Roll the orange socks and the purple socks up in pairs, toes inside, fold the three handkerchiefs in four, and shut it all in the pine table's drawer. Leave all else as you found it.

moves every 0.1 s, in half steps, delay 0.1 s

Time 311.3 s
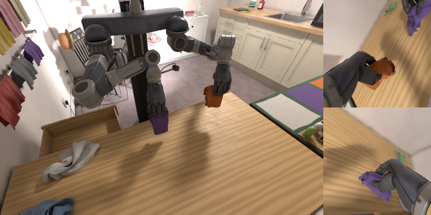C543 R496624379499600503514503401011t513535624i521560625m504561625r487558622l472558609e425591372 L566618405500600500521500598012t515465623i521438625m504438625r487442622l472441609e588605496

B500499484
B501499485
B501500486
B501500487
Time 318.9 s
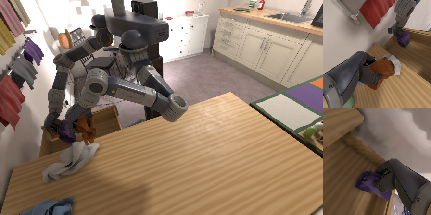C543 R345674394514599507410515459010t513535624i521560625m504561625r487558622l472558609e344605478 L418618354500600500599500514011t517465623i521438625m504439625r487442622l472441609e511605364

R474518491494502511500
R474516491494500511500
R474516491494500511500
R476516489494500511500
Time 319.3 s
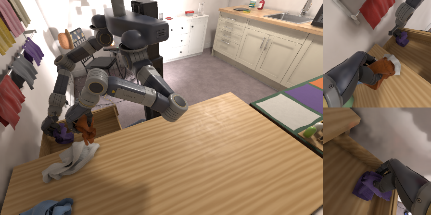C543 R339678391506600503409506459010t513535624i521560625m504561625r487558622l472558609e345607477 L418618354500600500599500514011t517465623i521438625m504439625r487442622l472441609e511605364

R477514491494500508500e504500491
R486506495496500505500
R494500501
R500498503499500502500
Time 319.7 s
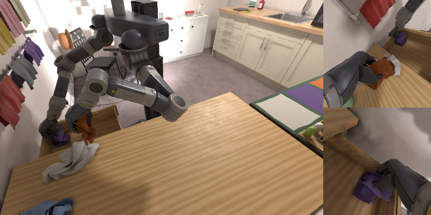C543 R335680389501600500409501459010t513535623i521560625m504561625r487558622l472558609e346607475 L418618354500600500599500514011t517465623i521438625m504439625r487442622l472441609e511605364

R500498503
hold
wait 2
R503500502496502512500
R506500505491504523500
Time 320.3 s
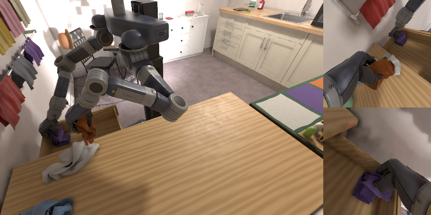C543 R335680389500600500409500459010t513535623i521560625m504561625r487558622l472558609e346607475 L418618354500600500599500514011t517465623i521438625m504439625r487442622l472441609e511605364

R509502504488504526500
R508502503488504526500
R509502504490504527500
R508502503489504529500e513510485
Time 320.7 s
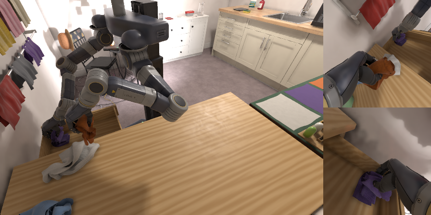C543 R335681389482598493410480462010t513535623i521560625m504561625r487558622l472558609e348610475 L418618354500600500599500514011t517465623i521438625m504439625r487442622l472441609e511605364

R506502505487504528500
R506502505488504526500
R508502503490504527500
R508502503490504527500
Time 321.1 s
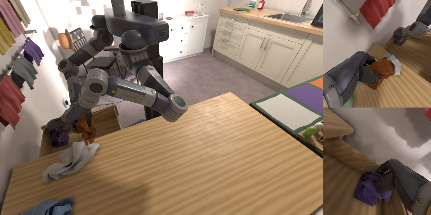C543 R336681389462591486415459467010t513536623i521560625m504561625r487558622l472558609e351613472 L418618354500600500599500514011t517465623i521438625m504439625r487442622l472441609e511605364

R508504503488504526500
R506504505489504524500
R505500504494502515500
hold
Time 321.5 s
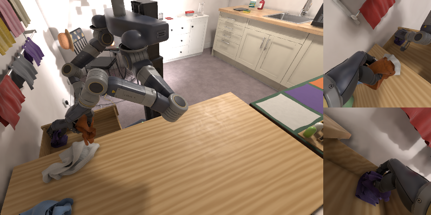C543 R337682389444580480424440473010t514536623i521560625m504561625r487557622l472558609e357617468 L418618354500600500599500514011t517465623i521438625m504439625r487442622l472441609e511605364

hold
hold
hold
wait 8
R506504505496502509500
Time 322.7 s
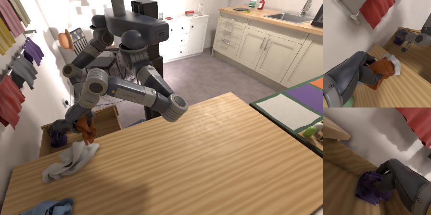C543 R337682389442579480425439474010t514536623i521560625m504561625r487557622l472558609e358618467 L418618354500600500599500514011t517465623i521438625m504439625r487442622l472441609e511605364

R511508506493504520500e531514478
R515508506493504522500e539516474
R517506507492504521500
R516506509494504515500
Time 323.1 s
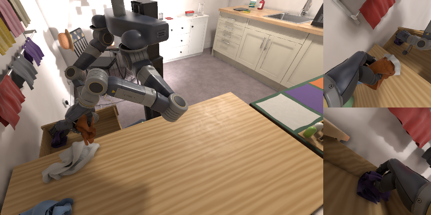C543 R339683389433571478432430478010t514536623i521560625m504561625r487557622l472558609e363620464 L418618354500600500599500514011t517465623i521438625m504439625r487442622l472441609e511605364

R516506509497502508500
R518506509499502504500
R520506510499502504500
R520504510499502504500
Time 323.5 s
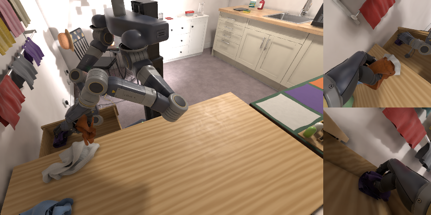C543 R342684391428565478438424481010t514536623i521560625m504561625r487557622l472558609e368623462 L418618354500600500599500514011t517465623i521438625m504439625r487442622l472441609e511605364

R518504509499502504500
R512502507
hold
hold
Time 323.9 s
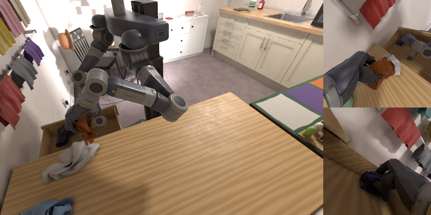C543 R346685392425563478440422482010t514536623i521560625m504561625r487557622l472558609e371625461 L418618354500600500599500514011t517465623i521438625m504439625r487442622l472441609e511605364

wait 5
R502498501498500499500
R503498502500500497500t502508498
R505498504t502505499i500497500m500498500r501500500l500502500
R506498505500500497500t502498500i500502500m500502500r500505500l500507500
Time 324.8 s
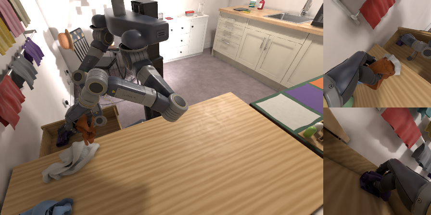C543 R346685392426564478439423482010t514536623i521560625m504561625r487557622l472558609e371625461 L418618354500600500599500514011t517465623i521438625m504439625r487442622l472441609e511605364

R506498505500500497500t501491501i500507500m500506500r500509500l500510500
R506498505502500497500t501494501i500504500m500503500r500507500l501507500
R509496504502500494500t500491500i500507500m500505500r500507500l501507500
R512494507502500494500t500495500i500504500
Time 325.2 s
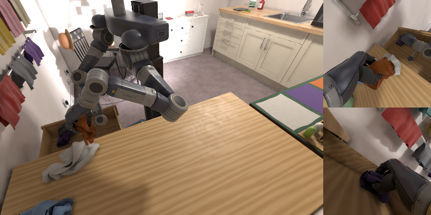C543 R348685393428566479437425481022t515528625i521566625m504566625r487566622l472567609e370625462 L418618354500600500599500514011t517465623i521438625m504439625r487442622l472441609e511605364

R514494508502498494500t500496500i500504500m500504500r500504500l500504500
R515494506502498491500t500497500i500503500m500503500r500504500l500504500
R517492507502498491500t500498500
R517492507502500494500t500498500i500502500m500503500r500503500l500503500e492492501
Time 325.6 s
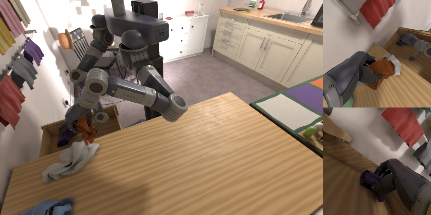C543 R351684394432570479433429480032t515523624i521571625m504570625r487571622l473573609e368624463 L418618354500600500599500514011t517465623i521438625m504439625r487442622l472441609e511605364

R514490508502500494500m500502500e491490498
R512488507503498492500t500498500i500502500m500502500r500502500l500502500
R510486507504496488500
R506482505505496484500t500497500i500502500m500502500r500502500l500502500
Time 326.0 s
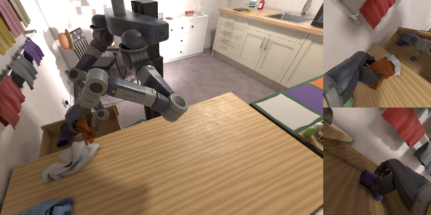C543 R354682395437575480429434477036t515521624i521573625m504573625r487574622l473575609e365623464 L418618354500600500599500514011t517465623i521438625m504439625r487442622l472441609e511605364

R504474505506496482500
R502468504507494483500t500497500i500502500m500502500r500502500l500502500
R502466504506494485500
R502464504505494484500t501498500i500503500m500502500r500502500l500502500
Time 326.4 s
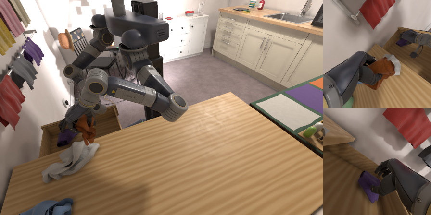C543 R356677395448583481422445471041t514519624i521575625m504575625r487576622l473577609e359619468 L418618354500600500599500514011t517465623i521438625m504439625r487442622l472441609e511605364

R504462505506494482500l500502500e469474515
R505460506507494483500i500501500l500501500e470472513
R507458508508490486500e473474517
R509458512508486486500e471472523
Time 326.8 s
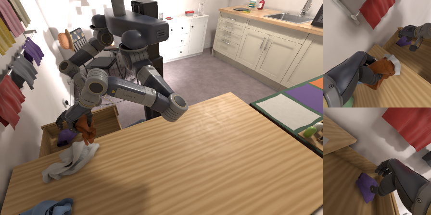C543 R357669396460590483417457465044t515517624i521577625m504576625r487577622l473579609e352614471 L418618354500600500599500514011t517465623i521438625m504439625r487442622l472441609e511605364

R510456517508484486500e467470528
R509454522507484488500t500501500r500499500l500499500
R508452526508484489500i500499500m500499500
R509450532510484487500m499500500
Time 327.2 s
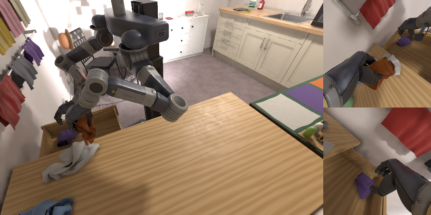C543 R359659400471594485418467453044t515518624i521577625m504576625r487577622l473578609e345608477 L418618354500600500599500514011t517465623i521438625m504439625r487442622l472441609e511605364

R511448536510484487500t500505500i499497500m500499500e471466539
R511446538507484488500t499500500i499500500r500499500l500499500e473462540
R512444541507482488500t500504500i500498500m500498500
R512442544510482487500t499500500i500499500m500499500
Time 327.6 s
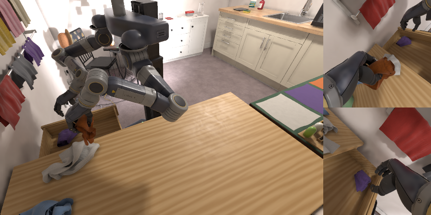C543 R362648408482598488422478441040t515520624i521575625m504576625r487576622l472578609e339600486 L418618354500600500599500514011t517465623i521438625m504439625r487442622l472441609e511605364

R514440545510484487500t500499500i500499500
R514442545508486489500
R510464530505490494500e491476526
Re496488509
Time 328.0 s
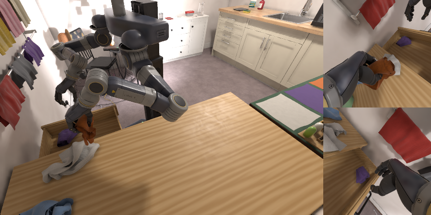C543 R366636417492599492429488431040t515519624i521574625m504575625r487575622l472577609e335594496 L418618354500600500599500514011t517465623i521438625m504439625r487442622l472441609e511605364

R500500503501500498500
hold
hold
hold
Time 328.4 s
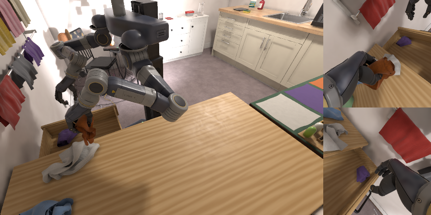C543 R366635417493599493429490430040t515519624i521574625m504575625r487575622l472577609e335593497 L418618354500600500599500514011t517465623i521438625m504439625r487442622l472441609e511605364

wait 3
R489494529500496500500 L480500527498496499500
R478490556501490498500 L458502551498492496500
R476488567502488497500e499484599 L450504560496492495500
R478488563504488498500 L452508559496492495500
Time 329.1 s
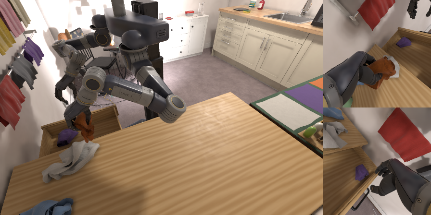C543 R364634423493600493431490428040t515519624i521574625m504575625r487575622l472577609e335592506 L414618359501600499599499516011t517465623i521438625m504439625r487442622l472441609e507604361

R480490557504488498500 L455514551498492496500
R482490551502488497500 L457516545498492496500e439480465
R483490547502488497500 L456518542498492496500
R484492545504488498500 L457520541497492498500
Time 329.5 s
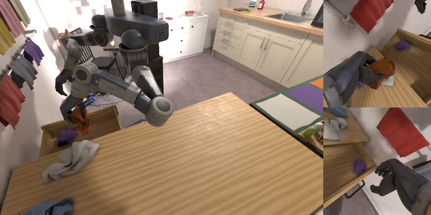C543 R359632436496600495438494422040t515519624i521574625m504575625r487575622l472577609e337589527 L404621370505600497597495523011t517465623i521438625m504439625r487442622l472441609e494600353

R486494539504488498500e525480563 L459522535497492498500
R488494533504490498500e523482557 L463522530498492496500
R490494527504490498500e521484545 L465526524498492496500
R493496522502488497500e522488534 L466528522498494496500
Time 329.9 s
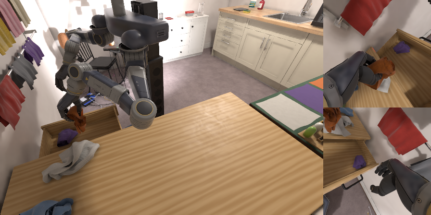C543 R356631444498600497445497416040t515519624i521574625m504575625r487575622l472577609e343586542 L395626378508600496596493529011t517465623i521438625m504439625r487442622l472441609e479598348

R497498515502488497500e515488526 L466534519498496496500
R498498509503490500500 L467540518496496495500
R499498504503494500500 L468546516496496495500
L468550513498496496500
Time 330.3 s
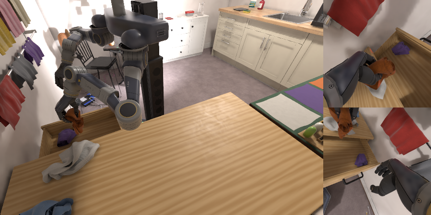C543 R355630448500600500453500412040t515519624i521574625m504575625r487575622l472577609e347583548 L387634382512599494594490533011t517465623i521438625m504439625r487442622l472441609e467599348

L469554512498496496500
L470556510498496496500e463516510
L471558506498496496500e468516509
L474558501498496496500e474518511
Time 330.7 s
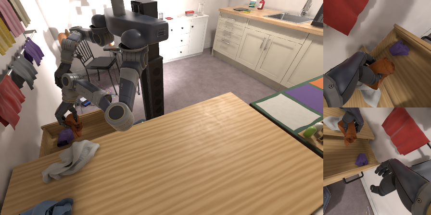C543 R354630448500600500453500412040t515519624i521574625m504575625r487575622l472577609e347583548 L380646384516598493592487536011t516465623i521438625m504439625r487442622l472441609e458603350

L484536501
hold
hold
hold
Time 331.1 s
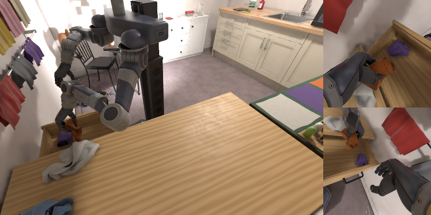C543 R354630448500600500453500412040t515519624i521574625m504575625r487575622l472577609e347583548 L376654385519598492592485538011t516465623i521438625m504439625r487442622l472441609e455606352

hold
hold
hold
R503498500 L501498498
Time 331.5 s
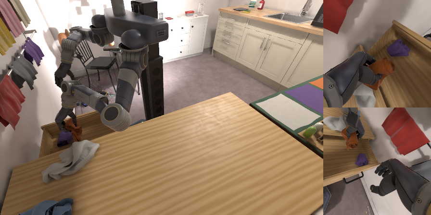C543 R354630448500600500453500412040t515519624i521574625m504575625r487575622l472577609e347583548 L376654385518598492592486538011t516465623i521438625m504439625r487442622l472441609e455606352

hold
R503500500
hold
hold
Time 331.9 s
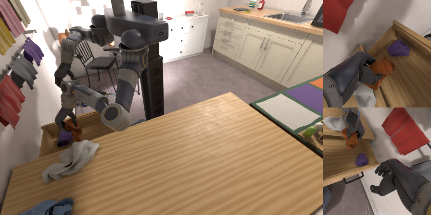C543 R355630448500600500453500412040t515519624i521574625m504575625r487575622l472577609e347583548 L376654384518598492592486538011t516465623i521438625m504439625r487442622l472441609e455606352

hold
hold
hold
hold
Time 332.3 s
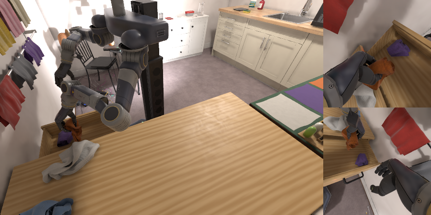C543 R355630448500600500453500412040t515519624i521574625m504575625r487575622l472577609e346583547 L376654384518598492592486538011t516465623i521438625m504439625r487442622l472441609e455606352

hold
hold
L494520498
L486540492500498497500
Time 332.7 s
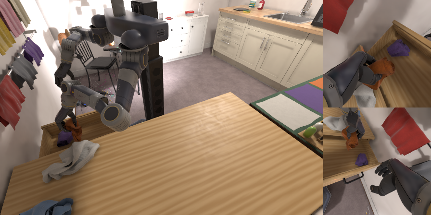C543 R355630448500600500453500412040t515519624i521574625m504575625r487575622l472577609e346583547 L376654384518598492592486538011t516465623i521438625m504439625r487442622l472441609e455606352

L481546489501496496500
L478542486500496497500
L476540485500498497500
L475538487500498497500e478506509
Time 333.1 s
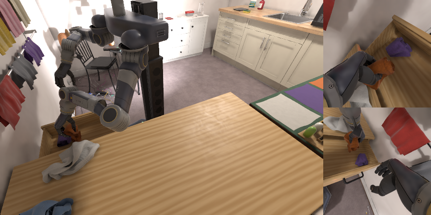C543 R355630448500600500453500412040t515519624i521574625m504575625r487575622l472577609e346583547 L372663382521598493590484539011t516465623i521438625m504439625r487442622l472441609e452609354

L472536484498498499500e478504509
L470534480496500502500e481506509
L468532476498500503500e481506509
L466530472498500503500
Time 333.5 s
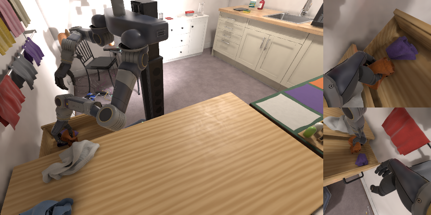C543 R355630448500600500453500412040t515519624i521574625m504575625r487575622l472577609e347583547 L365672378522597492590483540011t516465623i521438625m504439625r487442622l472441609e448611356

L466528475498500503500
L469528477496500505500
L475526479495500506500
L479524482497500508500
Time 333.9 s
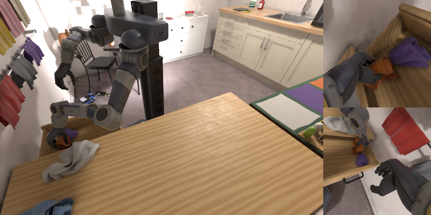C543 R355630448500600500453500412040t515519624i521574625m504575625r487575622l472577609e346583547 L357678373520597490590486541011t516465623i521438625m504439625r487442622l472441609e444612359

L479522482498500509500
L479520485497500510500
L481520486497500510500e494506508
L483520485497500510500e494504505
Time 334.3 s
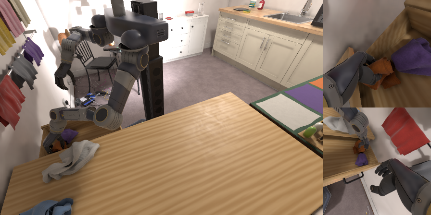C543 R355630448500600500453500412040t515519624i521574625m504575625r487575622l472577609e346583547 L352684369514598488591492541011t516465623i521438625m504439625r487442622l472441609e443615361

L485518487496500509500
L490514490497500508500
L495508494
L500502497
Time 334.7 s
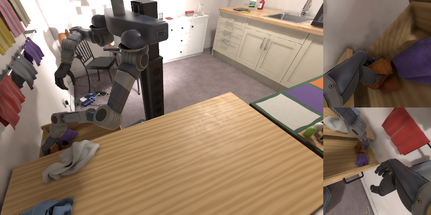C543 R355630448500600500453500412040t515519624i521574625m504575625r487575622l472577609e347583548 L348688366508599486591498541011t516465623i521438625m504439625r487442622l472441609e442616362

L502498501499500502500
hold
hold
hold
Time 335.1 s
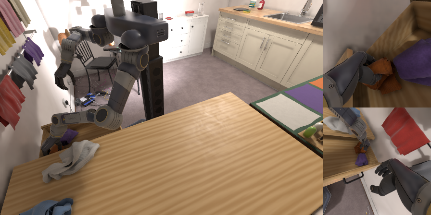C543 R355630448500600500453500412040t515519624i521574625m504575625r487575622l472577609e346583547 L348688365507599486591500541011t516465623i521438625m504439625r487442622l472441609e442616362

hold
L504498501499500504500
L506498502498500506500
R503498500 L508498503498500506500t500495498i500504499m500502499r500500499l500499500
L509498504498500506500t499502500i500499500m500498500r500495499l500494500
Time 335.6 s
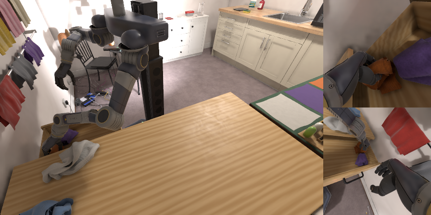C543 R355630448500600500453500412040t515519624i521574625m504575625r487575622l472577609e346583547 L348688366504599485591503541011t516465623i521438625m504439625r487442622l472441609e443617362

L508498503t499507501i500496500m500496500r500492499l500492500
L508498503501500498500t499507501i500496500m500495500r500491500l500492500
L508498503501500496500t499508501i500494500m501494500r500493500l501493500
L508498503501500496500t500507500i500495500m500496500
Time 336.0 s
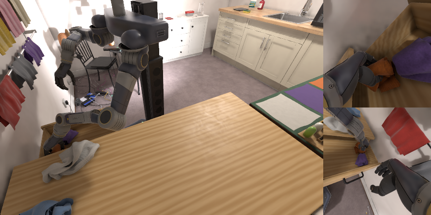C543 R355630448500600500453500412040t515519624i521574625m504575625r487575622l472577609e346583547 L350688366503599485591503541023t515472624i521434625m504434625r487433621l472433609e445618362

L508498503501500496500t500506500i500496500m500496500r500496500l500495500
L508496503502500497500t500503500l500496500
L508496503502500497500t500503500i500497500m500496500r500495500l500495500
L508498503t500503500i500496500m500496500r500496500l500496500
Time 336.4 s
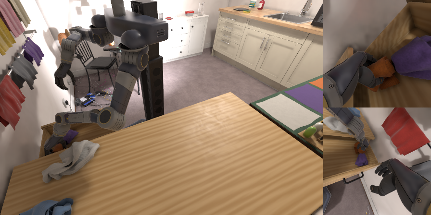C543 R355630448500600500453500412040t515519624i521574625m504575625r487575622l472577609e346583547 L351688367506599486591500541034t515479624i521429625m504429625r487429622l472427609e445617361

L509498504502500497500t500504500i500495500m500495500r500495500l500495500
L509498504502500494500i500497500
L508498503t500504500i500496500m500495500r500495500l500495500
L508498503502500497500l500497500
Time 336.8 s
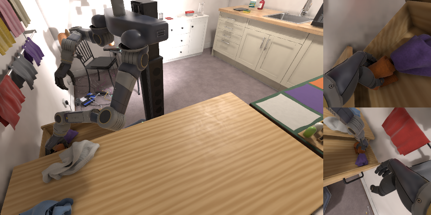C543 R355630448500600500453500412040t515519624i521574625m504575625r487575622l472577609e346583547 L353688368509599487591497541043t515482624i521424625m504424625r487423621l472421609e445617361

L509498504502500497500t500505500i500495500m500495500r500495500l500495500
L508496503502500497500i500497500m500497500r500497500l500497500
L509496502501500496500t500505500i500495500m500495500r500495500l500496500
L507496500501500496500i500497500m500497500r500497500
